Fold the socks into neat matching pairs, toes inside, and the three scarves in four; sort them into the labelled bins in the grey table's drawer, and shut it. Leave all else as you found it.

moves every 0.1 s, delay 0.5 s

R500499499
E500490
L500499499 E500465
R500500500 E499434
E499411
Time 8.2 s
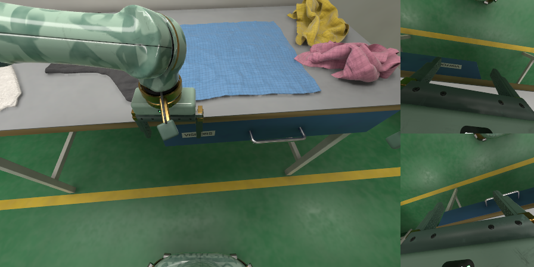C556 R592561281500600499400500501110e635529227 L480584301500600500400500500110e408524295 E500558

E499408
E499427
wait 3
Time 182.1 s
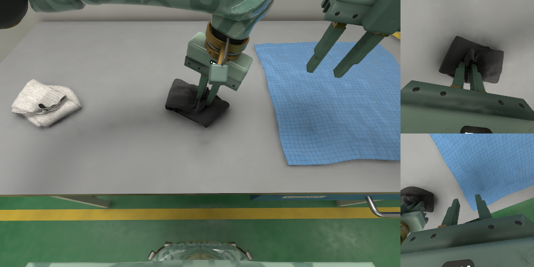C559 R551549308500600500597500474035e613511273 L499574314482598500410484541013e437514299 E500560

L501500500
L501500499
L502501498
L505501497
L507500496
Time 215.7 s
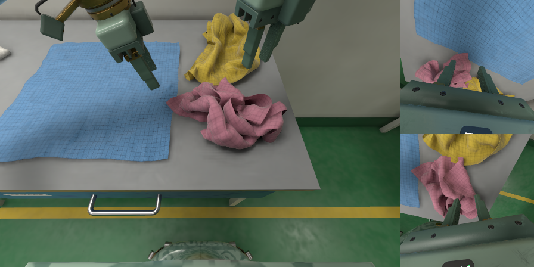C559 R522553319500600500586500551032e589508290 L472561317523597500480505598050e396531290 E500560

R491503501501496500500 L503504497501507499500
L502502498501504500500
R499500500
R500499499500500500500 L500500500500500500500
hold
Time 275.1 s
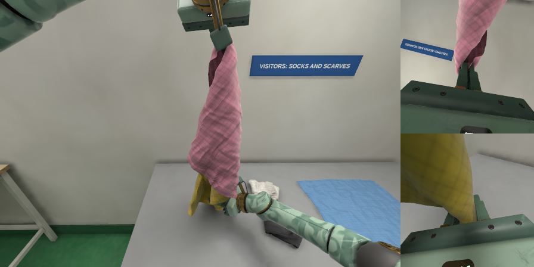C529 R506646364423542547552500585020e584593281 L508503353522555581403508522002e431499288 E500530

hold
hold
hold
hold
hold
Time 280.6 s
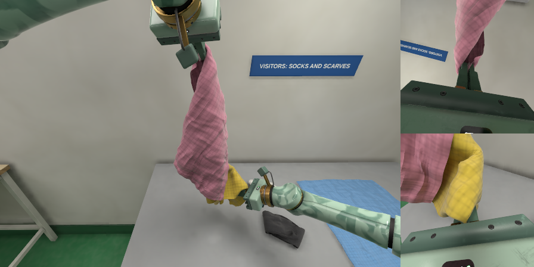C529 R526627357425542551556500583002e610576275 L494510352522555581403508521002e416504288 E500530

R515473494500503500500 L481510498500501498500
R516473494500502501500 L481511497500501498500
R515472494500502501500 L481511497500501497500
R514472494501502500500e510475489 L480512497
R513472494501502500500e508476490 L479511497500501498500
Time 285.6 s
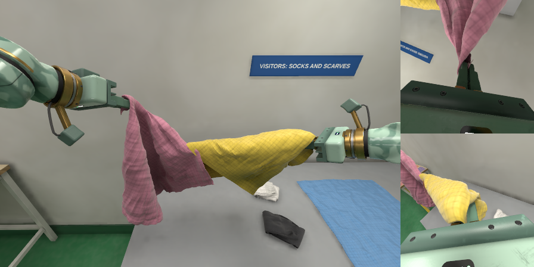C529 R557566346436543564570500571002e631538249 L450537347536549579407521529002e372534268 E500530

hold
hold
hold
hold
hold
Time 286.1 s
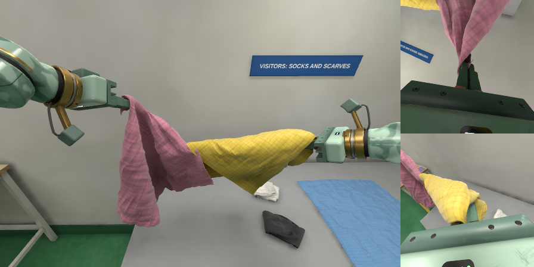C529 R557566346436543564570500571002e631538249 L450537347536549579407521529002e372534268 E500530

hold
hold
hold
hold
hold
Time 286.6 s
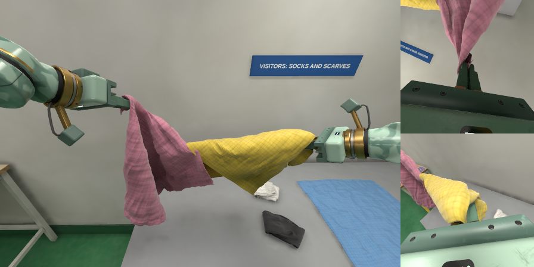C529 R557566346436543564570500571002e631538249 L450537347536549579407521529002e372534268 E500530

hold
hold
hold
hold
hold
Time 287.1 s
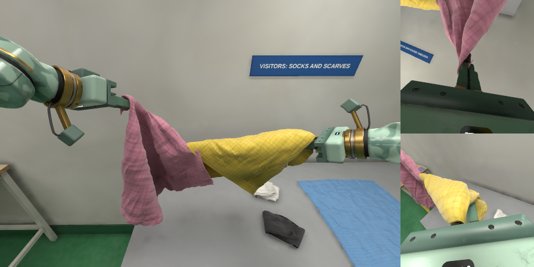C529 R557566346436543564570500571002e631538249 L450537347536549579407521529002e372534268 E500530

hold
hold
hold
hold
hold
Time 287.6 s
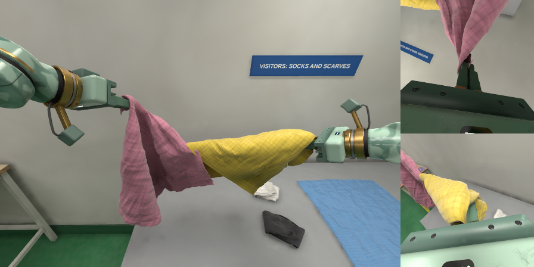C529 R557566346436543564570500571002e631538249 L450537347536549579407521529002e372534268 E500530

hold
hold
hold
R501499499
R503499499 L498500499
R505498500 L497500499
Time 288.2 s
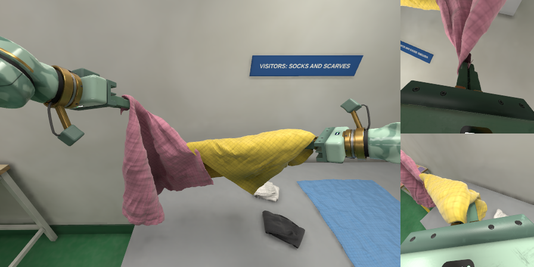C529 R557566346436543564570500571002e631538249 L450537347536549579407521529002e372534268 E500530

R506498500 L496500500
R505499499 L496500500
R505499499 L496500499
R505498500 L496500499
R506498500 L496501500
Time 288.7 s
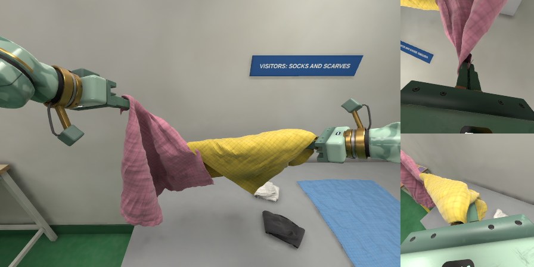C529 R558566346436543564570500571002e631539249 L449537347536549579407521529002e371534267 E500530

R506499499 L496501500
R506499499 L496500499
R506498500 L496500499
R505498500 L496500499
R505499499 L496501500
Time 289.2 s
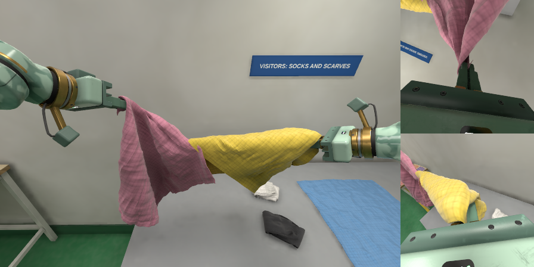C529 R561566346436543563570500571002e632539247 L447537347536549579407521529002e370535266 E500530

R505499499 L497501500
R506499500 L497500499
R506499500 L496500499
R506498499 L496501499
R506498499 L496501500
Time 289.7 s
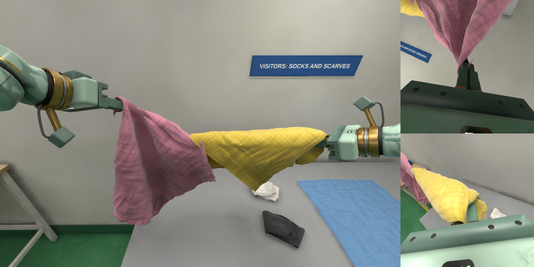C529 R564565346436543563570500571002e632540246 L445538347536549579407521529002e369535264 E500530

R505498500 L496500500
R505499500 L496500499
R506499500 L496500499
R506498499 L496500499
R505498499 L496500500
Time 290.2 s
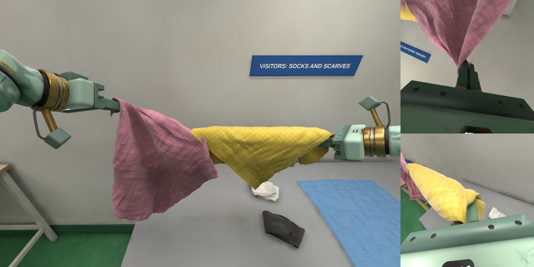C529 R568565346436543563570500571002e633541244 L443539347536549579407521529002e368536263 E500530

R505499500 L496500500
R505499500 L496500500500499500500
R504499499 L497500499
R502499499
hold
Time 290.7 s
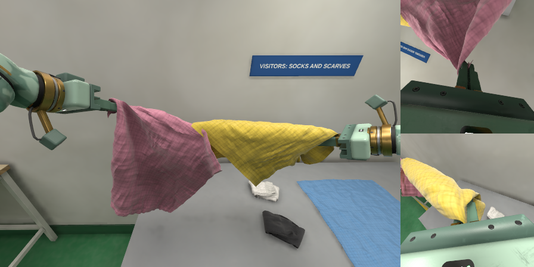C529 R571564346436543563570500571002e633541243 L441539347536549579407521529002e367537262 E500530

hold
hold
hold
hold
hold
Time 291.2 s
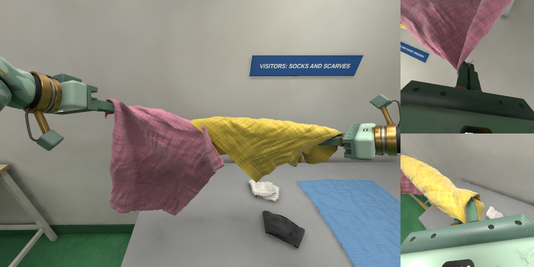C529 R572564346436543563570500571002e633541243 L440539347535549580407521528002e367537261 E500530

hold
hold
hold
hold
hold
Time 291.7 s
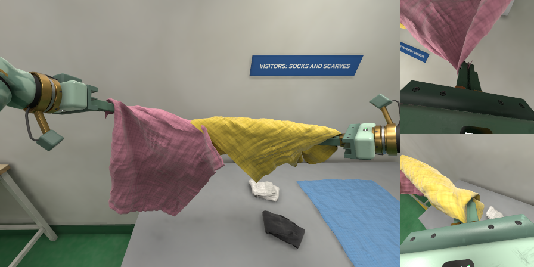C529 R572564347436543563570500571002e633541243 L440539347535549580407521528002e367537261 E500530

hold
hold
hold
hold
hold
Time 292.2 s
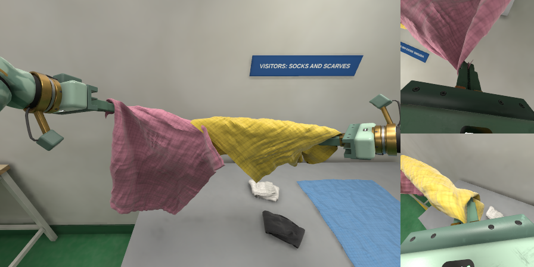C529 R572564347436543563570500571002e633541243 L440539347535549580407521528002e367537261 E500530

hold
hold
hold
R501499499 L499499500
R503499499 L497500500
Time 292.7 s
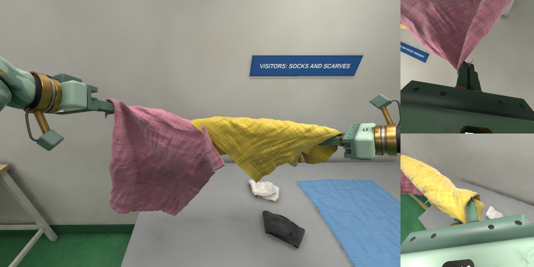C529 R572564347436543563570500571002e633541243 L440539347535549580407521528002e367537261 E500530

R505499499 L496500500
R506499499 L496500499
R506498499 L495500499
R506499499 L495500500
R506499499 L495500500
R506499500 L494500500
R506499500 L494500500
R506499499 L494500500
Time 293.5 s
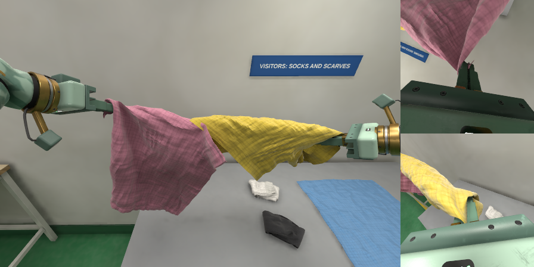C529 R574564346436543563570500571002e633542242 L438539347536549579407521529002e366537260 E500530

R507499498 L494500500
R507499499 L493500500
R507498499 L493500500
R507498499 L492500500
R507499499501500501500 L493500500
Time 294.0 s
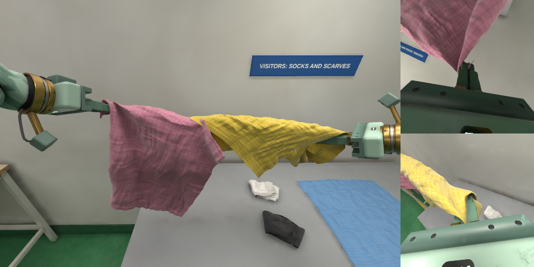C529 R577563347436543563570500571003e633542241 L436540347536549579407522529002e366538258 E500530

R507499499 L493499500
R508499499 L493499500
R499500499500500500500 L501499500500500500500
L502499500500499500500
hold
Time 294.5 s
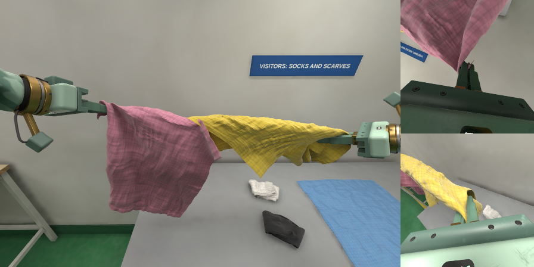C529 R580563347436543563570500571003e634542241 L434540347536549579407522529002e365539257 E500530

R502499499
hold
hold
hold
hold
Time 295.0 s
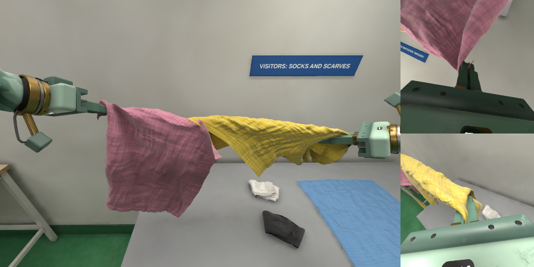C529 R580563347436543564570499571002e634542241 L435541347537549579407522530002e365539257 E500530

hold
hold
hold
hold
hold
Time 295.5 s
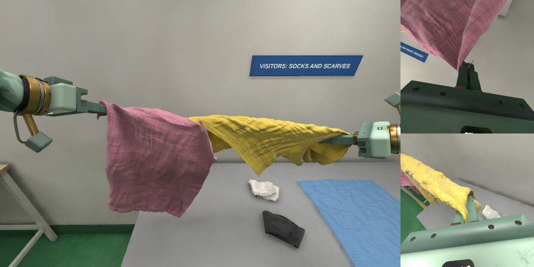C529 R580563347436543564570500571002e634542241 L435541347537549579407522530002e365539257 E500530

hold
hold
hold
hold
hold
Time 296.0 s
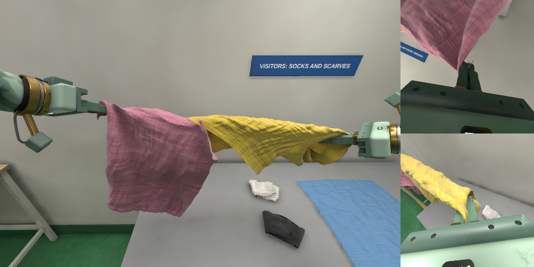C529 R580563347436543564570500571002e634542241 L435541347537549579407522530002e365539257 E500530

hold
hold
hold
R503499499 L496498500
R505499499 L495498500
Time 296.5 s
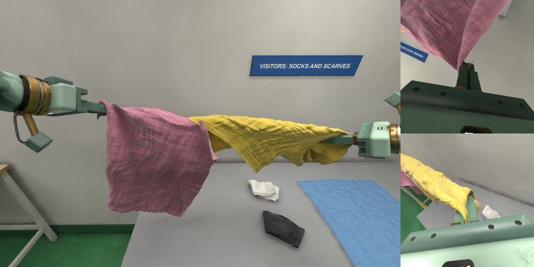C529 R580563347436543564570500571002e634542241 L435540347537549579407522530002e365539257 E500530

R506499499 L494499500
R507499498 L493500500
R508500498 L492500500
R509500499 L491500500
R509499499 L491500500
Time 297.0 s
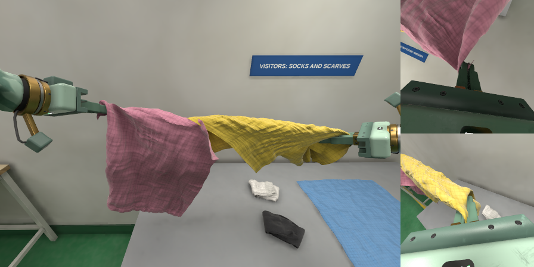C529 R580563347436543564570500571002e634542241 L434540347537549579407522530002e365539257 E500530

R509499499500501501500 L490500500
R510499499 L490499500500497501500
R510499499 L490499500
R510499499 L490500501
R509499499 L491500501
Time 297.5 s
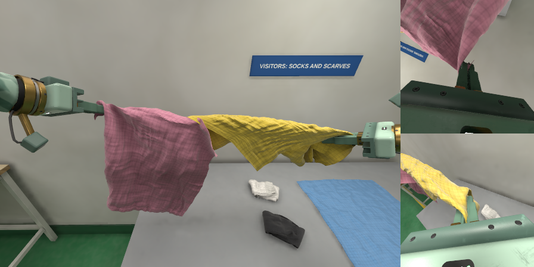C529 R583563346436543563570499571003e634543240 L433541347538549578407522531002e364539256 E500530

R510500499 L490499500
R511500499 L489499500
R510499498 L490500500
R510499499 L490500500
R510499499 L490499500
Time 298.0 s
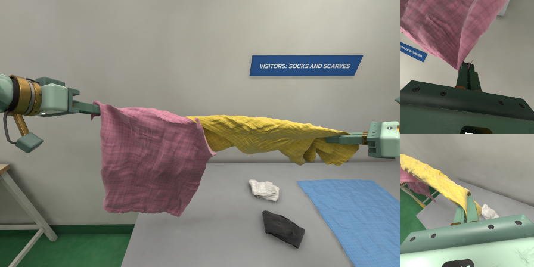C529 R586563346436543564570500571003e634543239 L430541347537549578407522530002e364539254 E500530

R510500499 L489499501
R500500499500500500500 L500499499500500500500
L503498499500499500500
hold
hold
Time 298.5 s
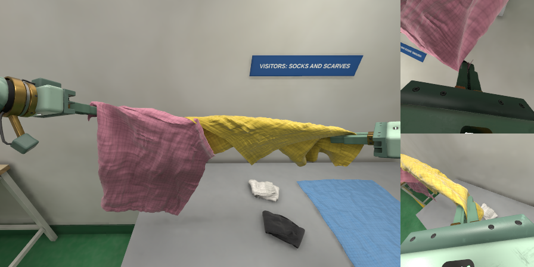C529 R589562346435543563570500571003e634543239 L428541347538549578407522530002e363540253 E500530

hold
L496499500
hold
hold
hold
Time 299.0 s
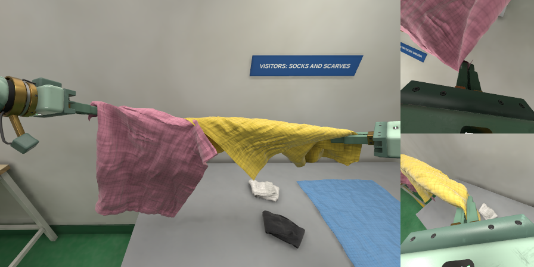C529 R588562346435543563570500572002e634543239 L429541347538550578408522531002e363540253 E500530

hold
hold
hold
hold
hold
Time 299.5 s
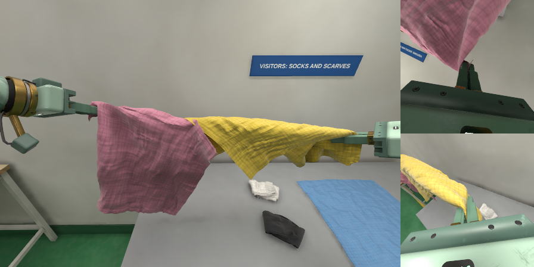C529 R588562346435543563570500572003e634543239 L429541347538550578408522531002e363540253 E500530

hold
hold
hold
hold
hold
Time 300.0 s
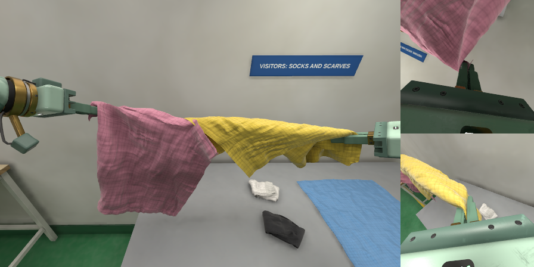C529 R588562346435543563570500572003e634543239 L429541347538550578408522531002e363540253 E500530

hold
hold
hold
hold
hold
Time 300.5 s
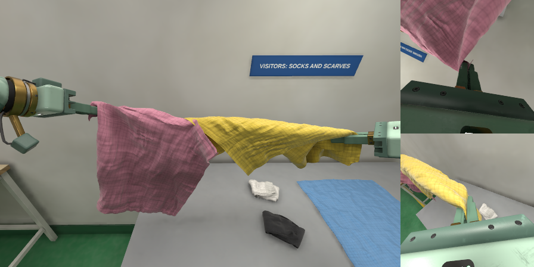C529 R588562346435543563570500572003e634543239 L429541347538550578408522531002e363540253 E500530

hold
hold
hold
hold
hold
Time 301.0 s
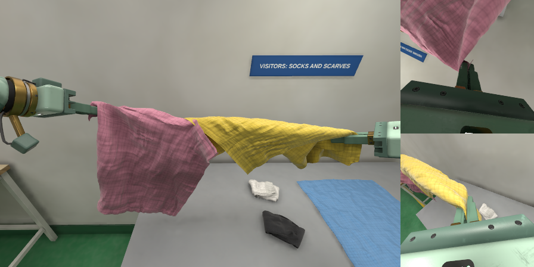C529 R588562346435543563570500572003e634543239 L429541347538550578408522531002e363540253 E500530

hold
hold
hold
R497500500 L499498500501497501500
R491500500 L503499500
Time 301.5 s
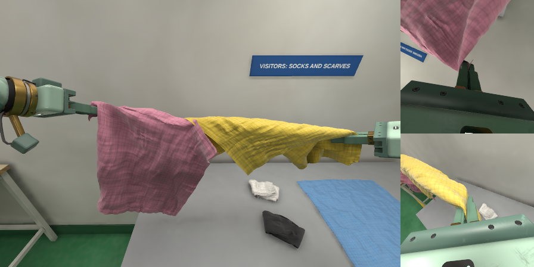C529 R588562346435543563570500572003e634543239 L429541347538550578408522531002e363540253 E500530

R489500499500501500500 L505500500
R488500499 L506500500
R493500499 L504500500
R497500499
hold
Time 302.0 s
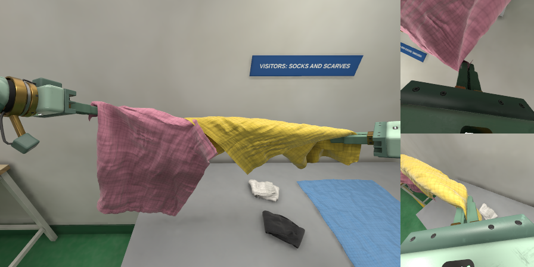C529 R587563347435543563570500572002e634543240 L429541347537549579407522530002e364540254 E500530

hold
hold
hold
hold
hold
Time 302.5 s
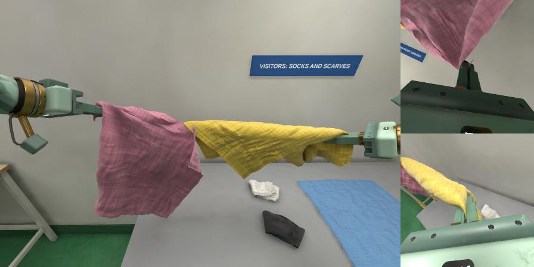C529 R583563346436543564570500571002e634543240 L431542347536549579407521529002e364540255 E500530

hold
hold
hold
hold
hold
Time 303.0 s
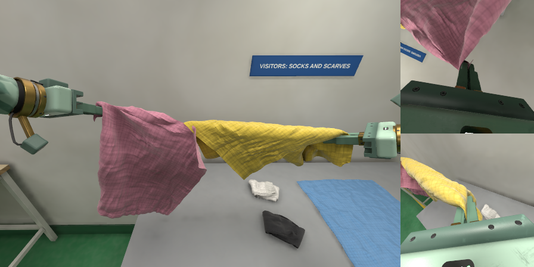C529 R583563346436543564570500571002e634543240 L431542347536549579407521529002e364540255 E500530

hold
hold
hold
hold
hold
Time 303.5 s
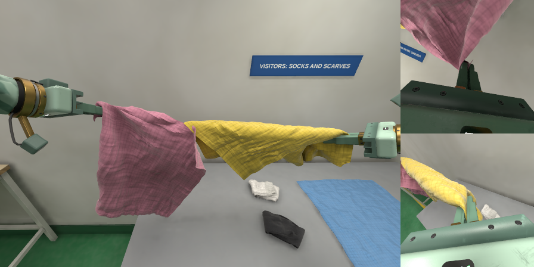C529 R583563346436543564570500571002e634543240 L431542347536549579407521529002e364540255 E500530

hold
hold
hold
hold
hold
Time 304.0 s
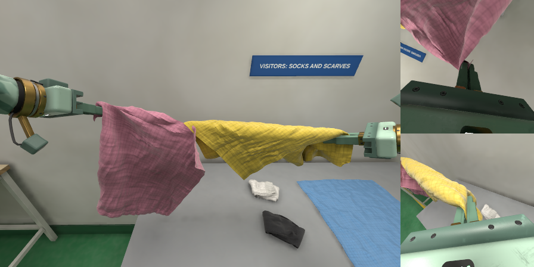C529 R583563346436543564570500571002e634543240 L431542347536549579407521529002e364540255 E500530

hold
hold
hold
R499498500500503501500 L501499499500499500500
R498497501500506501500 L502500499500498501500
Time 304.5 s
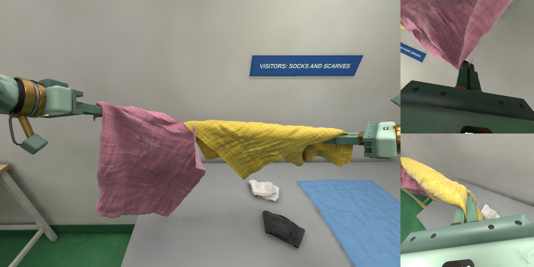C529 R583563346436543564570500571002e634543240 L431542347536549579407521529002e364540255 E500530

R497496501501508500500 L502500499500498502500
R496495500501510500500 L502500500499497503500
R495495500501511501500 L503500500499497503500
R495495501501511501500 L504500499500497503500
R494494501501511501500 L503499499500497503500
R494494501501512501500 L504499499499497503500
R494494500501513501500 L504500500499497503500
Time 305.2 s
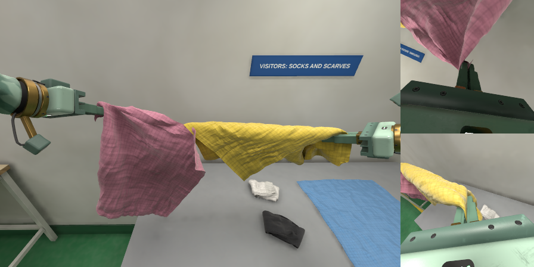C529 R582562347442542570577499564002e634543238 L432542347533550580405520526002e365539257 E500530

R494494501501513501500 L504500500500497503500
R494494501501513501500 L504500499500497503500
R495495501501513501500 L503500499499496503500
R496495501501513501500 L504500499499497503500
R496494501501512501500 L504500500499497503500
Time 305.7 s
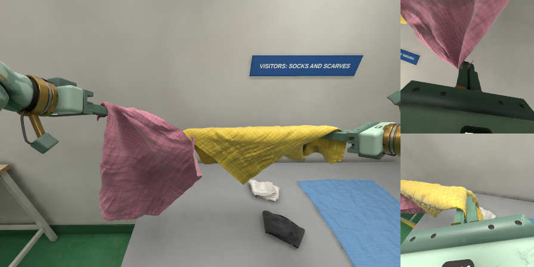C529 R579559348459539582589499545002e634543237 L434542347525553581403514520002e367537261 E500530

R496494500502511500500 L503500500500497503500
R497495500502510500500 L503500499500497503500
R497496500501509500500 L503500499499498502500
R497497500500507500500e496492510 L503500499499499502500
R498498500500504500500 L501500499500499501500
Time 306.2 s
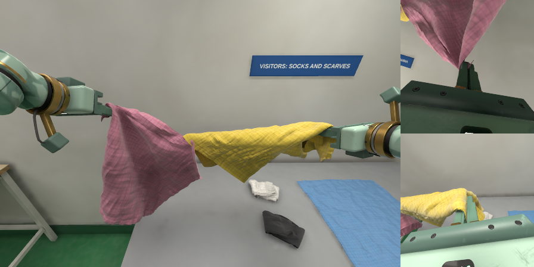C529 R576555349480536591598500522002e633541243 L436542347517555582401509515002e370535265 E500530

L500499499
hold
hold
hold
hold
